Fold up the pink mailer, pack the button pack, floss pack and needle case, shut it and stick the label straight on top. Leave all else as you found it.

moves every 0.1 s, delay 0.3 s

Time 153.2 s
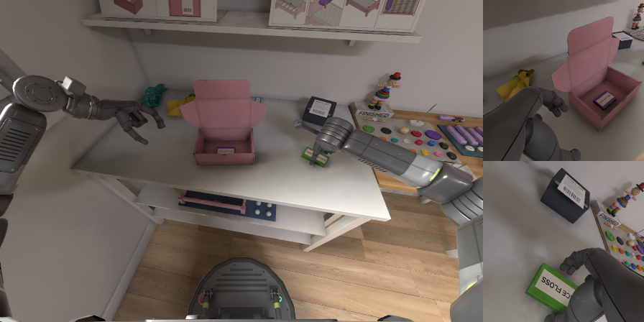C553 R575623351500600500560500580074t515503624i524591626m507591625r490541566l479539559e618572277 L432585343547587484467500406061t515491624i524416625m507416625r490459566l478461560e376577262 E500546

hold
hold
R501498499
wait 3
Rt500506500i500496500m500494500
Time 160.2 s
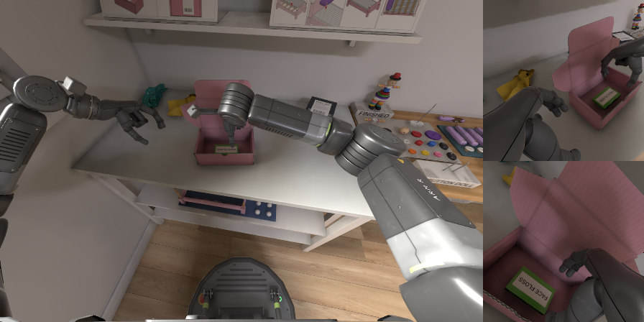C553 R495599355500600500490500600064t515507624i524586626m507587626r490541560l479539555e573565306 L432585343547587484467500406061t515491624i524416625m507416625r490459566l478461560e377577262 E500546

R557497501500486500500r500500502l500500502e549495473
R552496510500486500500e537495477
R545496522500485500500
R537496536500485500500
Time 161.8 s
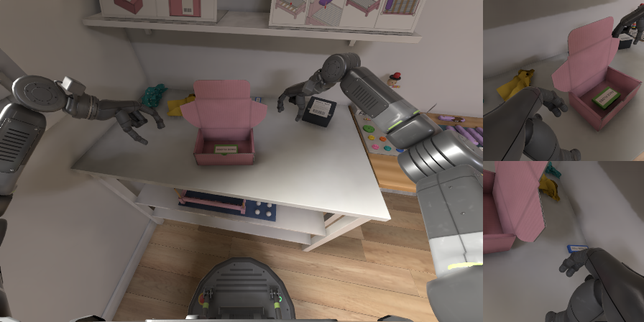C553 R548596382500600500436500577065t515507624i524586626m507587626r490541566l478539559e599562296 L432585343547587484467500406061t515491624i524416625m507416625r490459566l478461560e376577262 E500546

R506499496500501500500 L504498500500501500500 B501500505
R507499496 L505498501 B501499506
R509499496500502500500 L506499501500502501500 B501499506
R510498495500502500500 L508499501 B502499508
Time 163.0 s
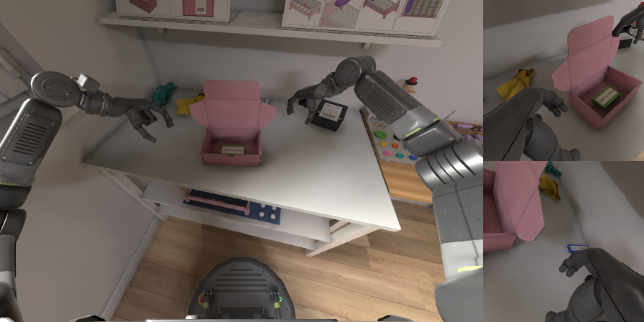C553 R557596377500600500440500580065t515507624i524586626m507587626r490541566l478539559e606563291 L439585345546587480461500408061t515491624i524416625m507416625r490459566l478461560e380578268 E500546

R518499489500503500500 L515499503500503500500 B503499517
R519499488500504500500 L515499503500504500500 B503499518
R519498486500504500500 L516498503500504500500 B503499518
R519498486500504500500 L517499503500504500500 B503499519
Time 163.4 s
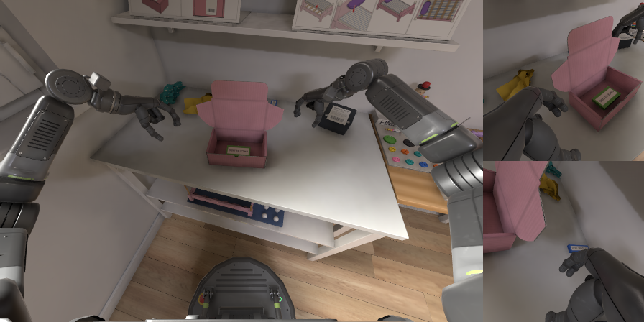C553 R563596374500600500444500583065t515507624i524586626m507587626r490541566l478539559e612562286 L444585347545587479457500410061t515491624i524416625m507416625r490459566l478461560e383579272 E500546

R520499486500504500500 L518499502501504500500 B504498520
R521499485500504500500 L518499502501504500500 B504498521
R522499484500504500500 L518499503500504500500 B504499521
R521499483500505500500 L519499502500504500500 B504499522
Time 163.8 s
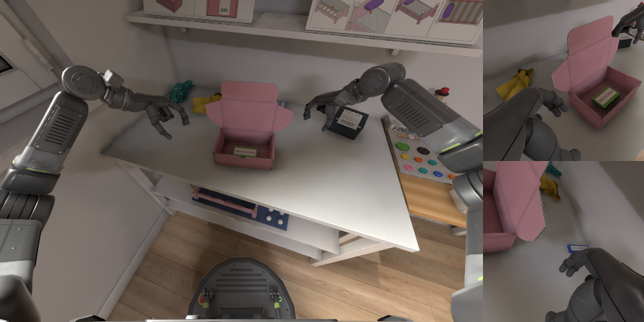C553 R571596369500600500448500586065t515507624i524586626m507587626r490541566l478539559e618562280 L450585348543587476452500412061t515491624i524416625m507416625r490459566l478461560e387580277 E500546

R520498482500505500500 L519498502500505500500 B504498523
R521499481500505500500 L520499502500505500500 B504498523
R522499481500504500500 L521499502500505499500 B504498523
R522499480499504500500 L521499501500505499500 B504498524
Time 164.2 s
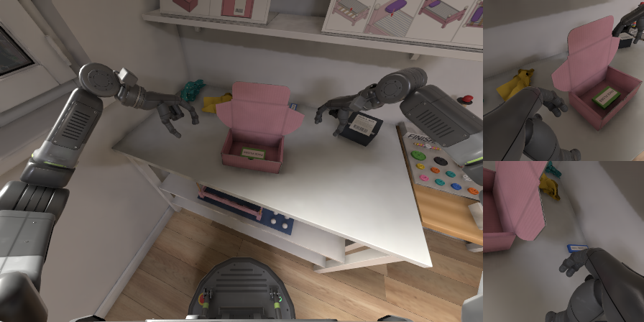C553 R580596362500600500454500589065t515507624i524586626m507587626r490541566l478539559e624562272 L458585350542587474447500415061t515491624i524416625m507416625r490459566l478461560e392580281 E500546

R522498480499505500500 L521499501500505500500 B505498525
R521499479500505500500 L521499500500505500500 B505499525
R521499478500505500500 L521499500500505500500 B505499525
R521499477500505500500 L521499499500505500500 B504498525
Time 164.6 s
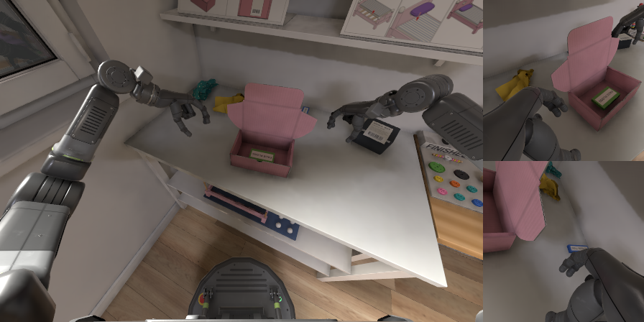C553 R589596355500600500460500592065t515507624i524586626m507587626r490541566l478539559e629560263 L466585351540586470441500420061t515491624i524416625m507416625r490459566l478461560e397580287 E500546

R521498476500505500500 L522498499501505500500 B504498525
R520498476500505500500 L522499499501505500500 B504498525
R520499476500506500500 L522499499500505500500 B505498526
R519499477500506500500 L521500498500505500500 B505498526
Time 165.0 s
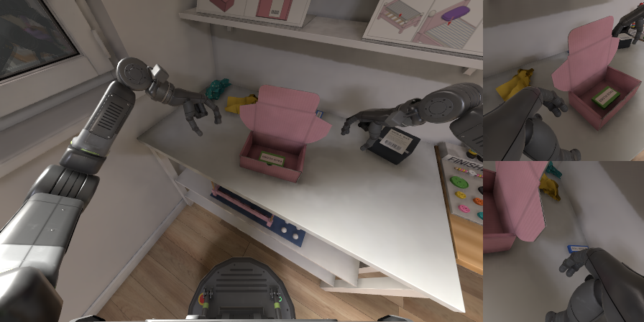C553 R599596345500600500468500595065t515507624i524586626m507587626r490541566l478539559e635556250 L477585351537587467434500425061t515491624i524416625m507416625r490459566l478461560e405580291 E500546

R519499476499505500500 L522499498500505500500 B505499526
R518498475500505500500 L521499497500505499500 B504499525
R517498474500505500500 L521498496500505499500e513496508 B504498525
R517499474500505500500 L521499495500505500500 B505498525
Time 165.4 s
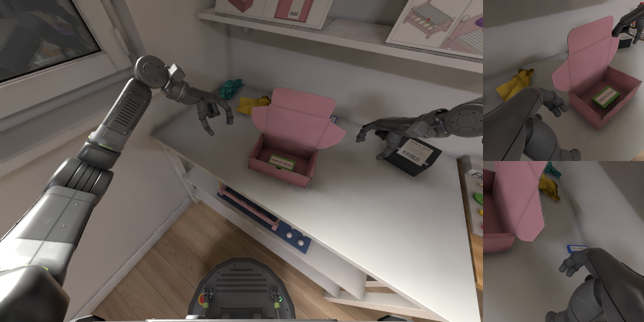C553 R606596337500600500475500597065t515507624i524586626m507587626r490541566l478539559e637553239 L485585351535587465429500429061t515491624i524416625m507416625r490459566l478461560e410580295 E500546

R517499475500505500500 L521498496501505500500 B505498525
R516499476500505500500 L521500497501505500500 B504498524
R514498474499505500500e497488473 L520500496500504500500 B504498525
R514498474500505500500e496490474 L519498494500504500500 B504499524
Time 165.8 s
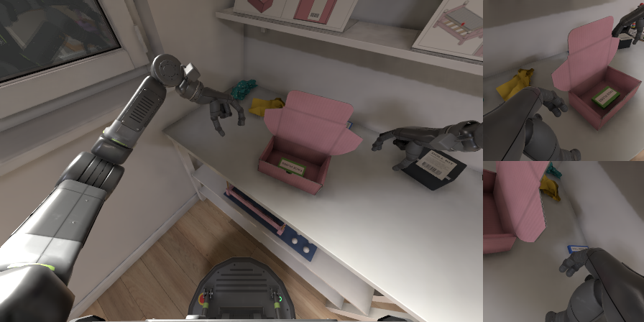C553 R614596327500600500482500598065t515507624i524586626m507587626r490541566l478539559e638547227 L494585350532587462424500435061t515491624i524416625m507416625r490459566l478461560e416578299 E500546

R514498475500504500500 L518498494500505500500 B504499523
R513498476500504500500 L518499495500505499500 B504498522
R512499476500504500500 L519499494500505499500 B504498522
R512499477500505500500 L518499494500504500500 B504498522
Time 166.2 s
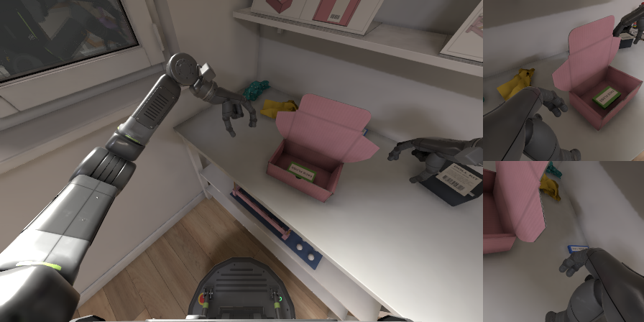C553 R621596316500600500489500599065t515507624i524586626m507587626r490541566l478539559e637541215 L503585348530587460420500440061t515491624i524416625m507416625r490459566l478461560e422578301 E500546

R511499477500505500500 L517499494501504500500 B504499521
R510498477500504500500 L516499494500504500500 B504499520
R509498477500504500500 L515499494500504500500 B504499520
R508498479499504500500 L514499494500504500500 B503498519
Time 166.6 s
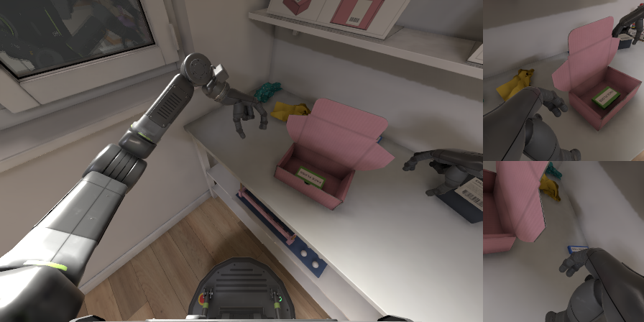C553 R626596307500600500495500600065t515507624i524586626m507587626r490541566l478539559e634536206 L510585346527587458416500446061t515491624i524416625m507416625r490459566l478461560e428577303 E500546

R508499480500504500500 L514499494500503500500 B503498518
R508499480500503500500 L514499494500503500500 B503499517
R507499481500503500500 L513498494501503500500 B503499516
R505498482500503500500 L511499494501503499500 B503499516
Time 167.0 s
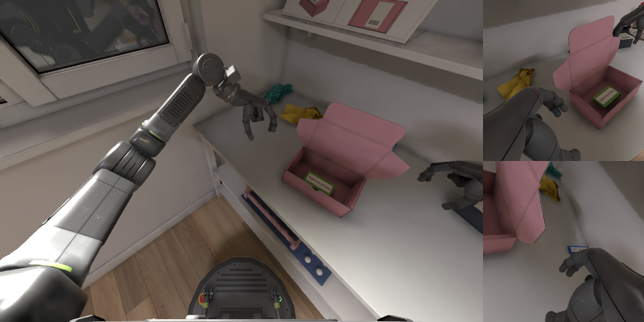C553 R631596298500600500501500600065t515507624i524586626m507587626r490541566l478539559e630533197 L517585344524587456413500451061t515491624i524416625m507416625r490459566l478461560e434576304 E500546

R505498483500503499500 L510499495500503499500 B503499515
R505499484 L510499495499503500500 B502499513
R504499486500502500500 L509499495500503500500 B502499512
R504499487500503501500 L509499495 B502499512
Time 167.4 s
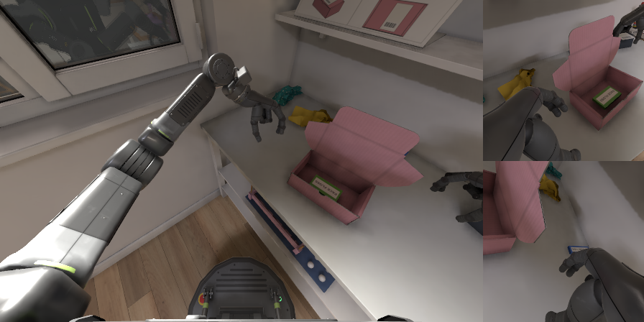C553 R634596290500600500506500600065t515507624i524586626m507587626r490541566l478539559e626530190 L523585341523587456411500455061t515491624i524416625m507416625r490459566l478461560e438576305 E500546

R503499488 L508499496500502500500 B502499511
R503499489500502500500 L506499497500502500500 B502499509
R502498490500502499500 L505500496500502500500 B501500508
R502499491 L505500496 B501500507
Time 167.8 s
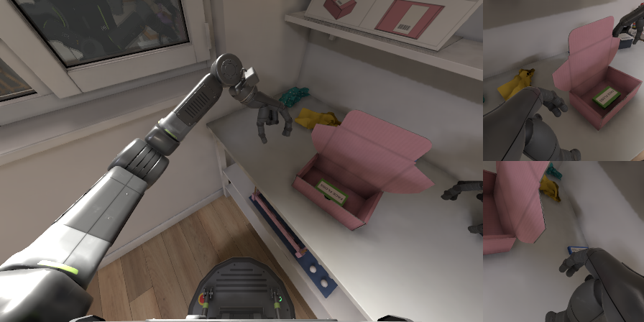C553 R636596284500600500510500600065t515507624i524586626m507587626r490541566l478539559e623529185 L527585340521587455409500458061t515491624i524416625m507416625r490459566l478461560e441576306 E500546

R501499492500501500500 L503499497500501500500 B501500506
R501499494 L503499498 B501499505
R501499496500501500500 L502499499500501500500 B501499504
L502499499 B501500503
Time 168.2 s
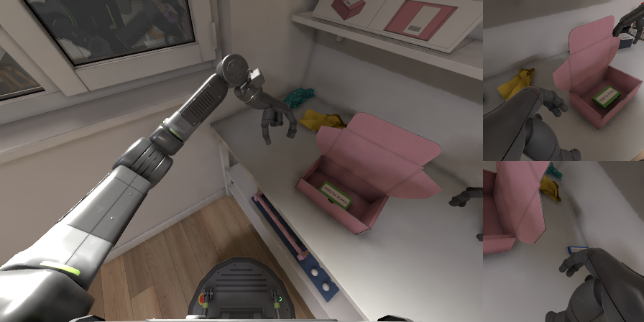C553 R637596280501600500512500599065t515507624i524586626m507587626r490541566l478539559e620528182 L530585338520587454408500460061t515491624i524416625m507416625r490459566l478461560e444575306 E500546

R499498498
R498498499
hold
hold
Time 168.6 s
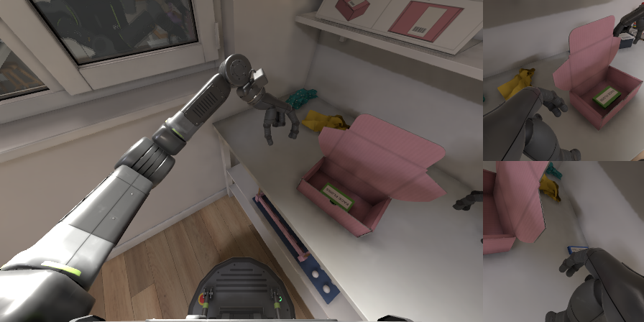C553 R638596278500600500513500599065t515507624i524586626m507587626r490541566l478539559e619528180 L531585338519587454408500462061t515491624i524416625m507416625r490459566l478461560e445575306 E500546

hold
hold
hold
R508501521500496500500t500504500i500497500m500496500
R518504542500492500500t500508500i499497500m499496499
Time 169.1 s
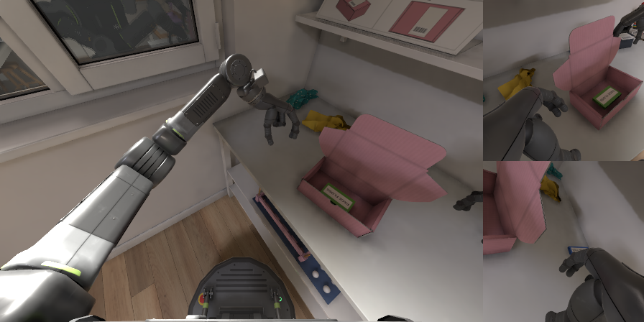C553 R638596278500600500513500599065t515507624i524586626m507587626r490541566l478539559e619528180 L531585338519587454408500462061t515491624i524416625m507416625r490459566l478461560e445575306 E500546

R523507554500490500500t500502500i500499500m500498500
R523507553500490500500t500505500i500497500m500497500
R521505553500490500500t500499500i500499500m500499500
R521505551500490499500
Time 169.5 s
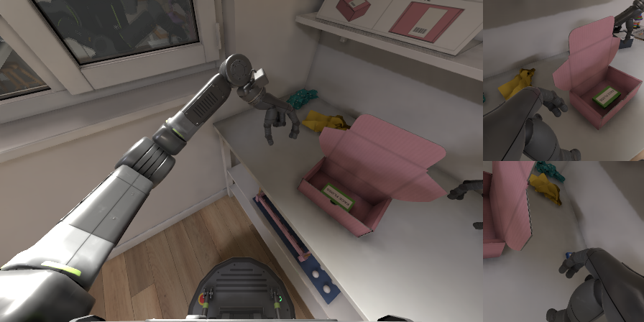C553 R643598289500600500506500600057t515512624i524584626m506583625r490541566l478539559e625531188 L531585338519587454408500462061t515491624i524416625m507416625r490459566l478461560e445575306 E500546

R521505551501490499500m500501500
R522505551501490499500
R523505552500490499500t500499500
R521505548500491499500
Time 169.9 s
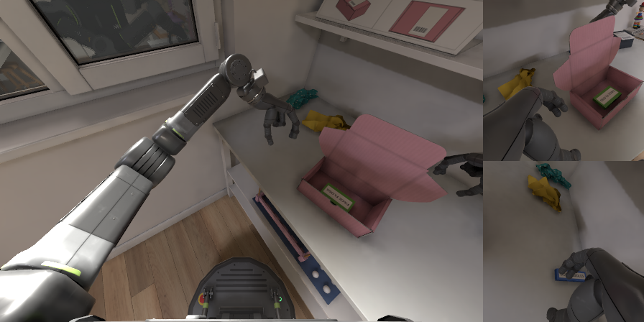C553 R654601313500600500489500599056t515511624i524582626m506583625r490541566l478539559e637543216 L531585338519587454408500462061t515491624i524416625m507416625r490459566l478461560e445575306 E500546

R513502530501494500500
hold
R501497498
hold
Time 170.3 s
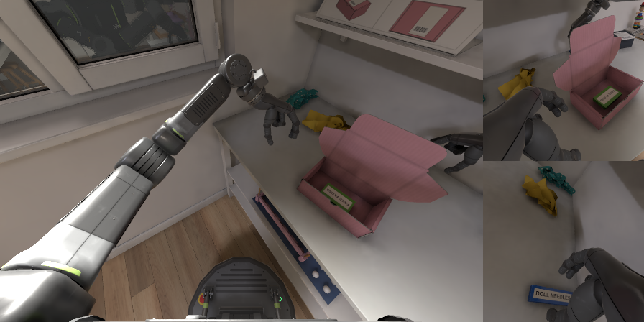C553 R661603331499600500477500597057t515511624i524583626m506583625r490541566l478539559e637551236 L531585337519587454408500462061t515491624i524416625m507416625r490459566l478461560e445575305 E500546

hold
hold
hold
R498499499
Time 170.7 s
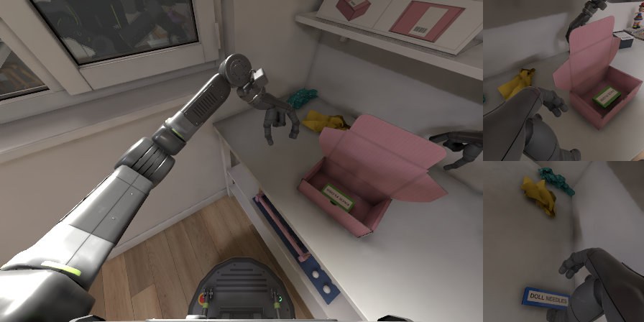C553 R662603332499600500476499597057t515511624i524583626m506583625r490541566l478539559e637552240 L531585337519587454408500462061t515491624i524416625m507416625r490459566l478461560e445575306 E500546

hold
R498498499
hold
hold
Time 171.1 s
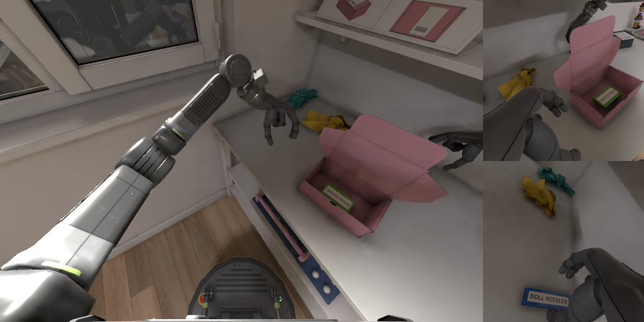C553 R662604332500600500476500597057t515511624i524583626m506583625r490541566l478539559e637552239 L531585337519587454408500462061t515491624i524416625m507416625r490459566l478461560e445575305 E500546

R506518504
R512537508
R511542508
R507531504500500499500
R502522500
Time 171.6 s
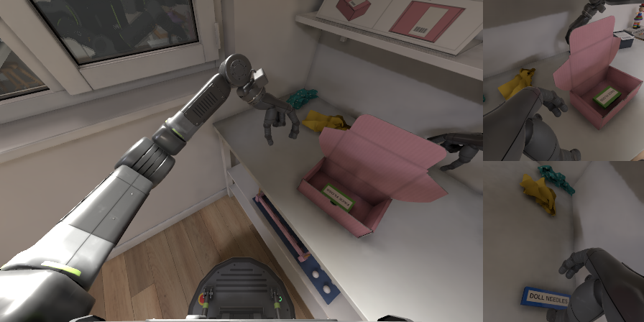C553 R664608334499600500476499597057t515511624i524583626m506583625r490541566l478539559e637553241 L531585338519587454408500462061t515491624i524416625m507416625r490459566l478461560e445575306 E500546

R500517499
R499509499
hold
R499498499
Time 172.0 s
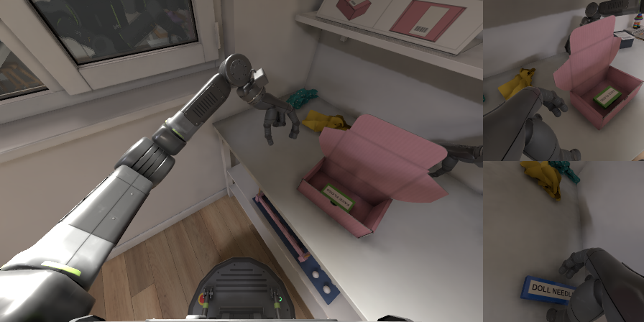C553 R666622335500600500476500597057t515511624i524583626m506583625r490541566l478539559e634558247 L531585337519587454408500462061t515491624i524416625m507416625r490459566l478461560e445575305 E500546

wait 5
R499497498
hold
hold
hold
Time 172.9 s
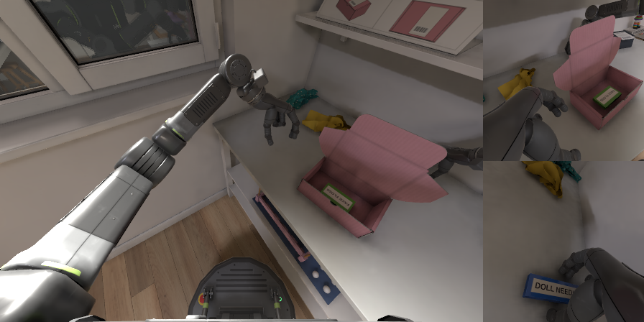C553 R666623335500600500476500597057t515511624i524583626m506583625r490541566l478539559e634560248 L531585337519587454408500462061t515491624i524416625m507416625r490459566l478461560e445575305 E500546

Rt500503500i500498500m500497500
Rt500509500i500492500m500492500
Rt500512500i500488500m500488500
Rt500511500i500488500m500488500
Rt500509500i500494500m500495500
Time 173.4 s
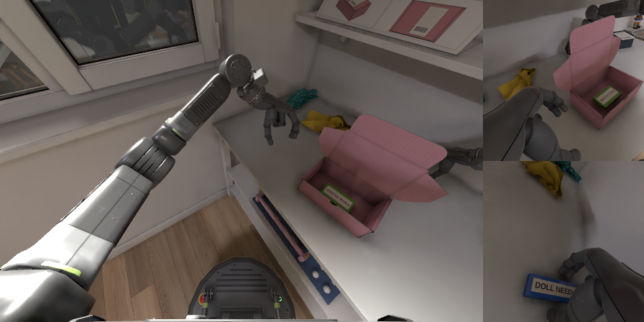C553 R666623335500600500476500597054t515512624i524581626m506581625r490541566l478539559e634559248 L531585337519587454408500462061t515491624i524416625m507416625r490459566l478461560e445575305 E500546

Rt500499500m500499500
Rt500502499i500498499m500497499r500500499l501500499
Rt500506498i500496499m500495498r500500497l501500497
hold
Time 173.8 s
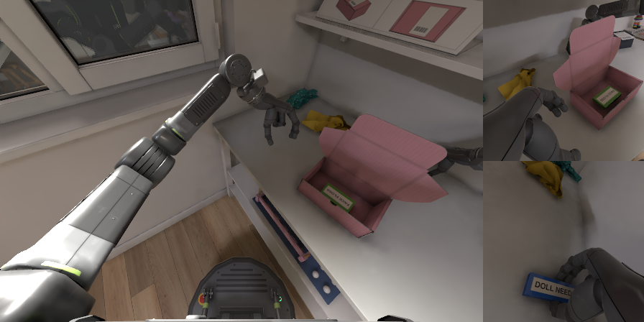C553 R666623335500600500476500597032t515523625i524569626m506571626r490541566l478539559e634559248 L531585337519587454408500462061t515491624i524416625m507416625r490459566l478461560e445575305 E500546

Rt500507499i499496499m500495499r500500497l501500497
Rr500500497
Rt500507499l501501498
Rt500508499r500500497l500500498
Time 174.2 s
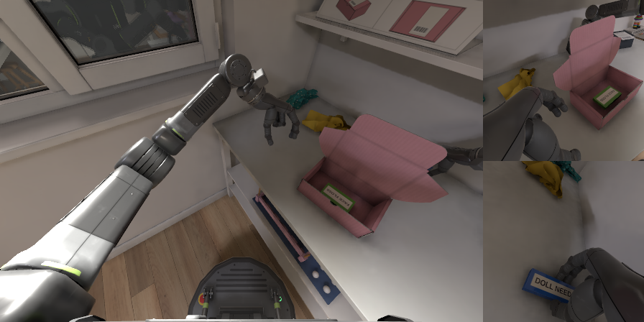C553 R666623335500600500476500597029t515524624i524567625m507569625r490540562l479539556e634559248 L531585337519587454408500462061t515491624i524416625m507416625r490459566l478461560e445575305 E500546

Ri500496500l500500498
Rr500501497l500500498
hold
hold
Rr499501499l500501499
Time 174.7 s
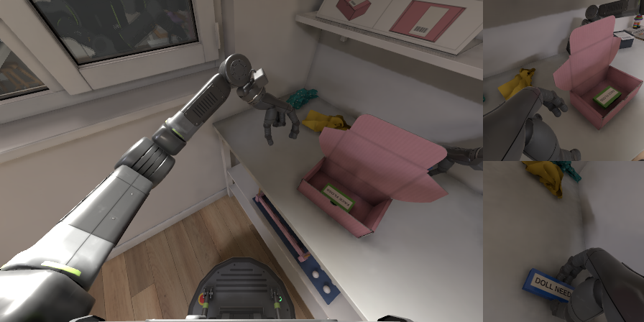C553 R666623335500600500476500597029t515524624i523566625m507569625r490540559l479539554e634559248 L531585337519587454408500462061t515491624i524416625m507416625r490459566l478461560e445575305 E500546

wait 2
Rr500501499l500501499
R498493499
R497484498
R494466496
R489452492
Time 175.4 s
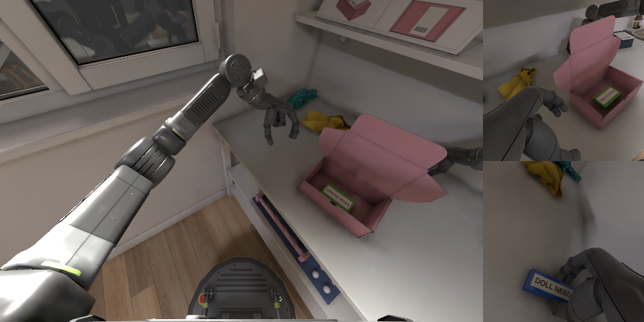C553 R666623335500600500476500597029t515524624i524566626m507569625r490542556l478541551e634559248 L531585337519587454408500462061t515491624i524416625m507416625r490459566l478461560e445575305 E500546

R485448486500501500500
R482455479500502500500
R479470467500506500500
R476484455500510500500e502481443
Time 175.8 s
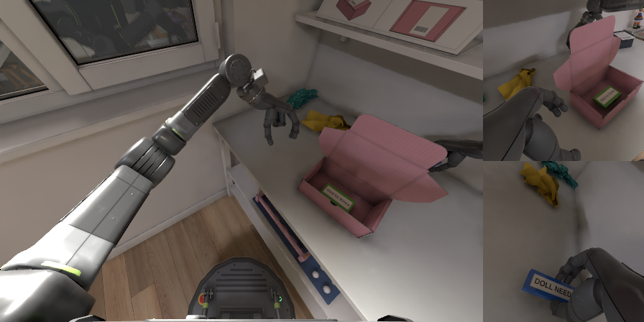C553 R664611334500600500476500597029t515524624i524566626m507569625r490543556l478541551e636555243 L531585337519587454408500462061t515491624i524416625m507416625r490459566l478461560e445575305 E500546

R473490449500511501500e496480439
R497496498500500500500
L497500500
hold
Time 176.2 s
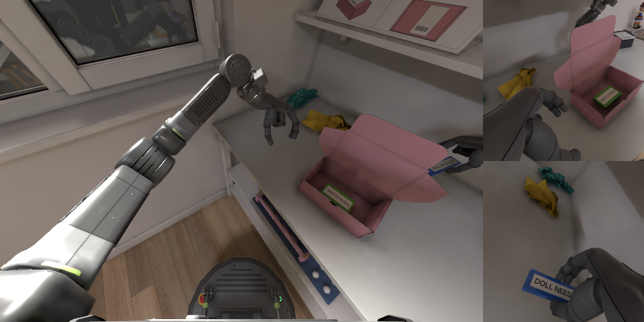C553 R656600322501600499483501599029t515524624i524566626m507569625r490543556l478541551e637547226 L531585337519587454408500462061t515491624i524416625m507416625r490459566l478461560e444575305 E500546

hold
hold
R498498498500500500500
R498501498
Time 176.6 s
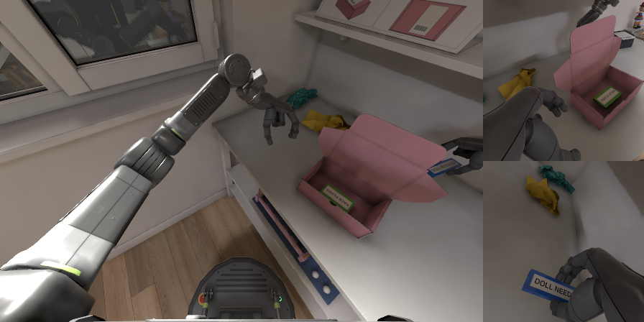C553 R655600321501600498483502599029t515524624i524566626m507569625r490543556l478541551e637547225 L530585337519587454408500462061t515491624i524416625m507416625r490459566l478461560e443575305 E500546

R498505498
R498508499
R500507501
hold
hold
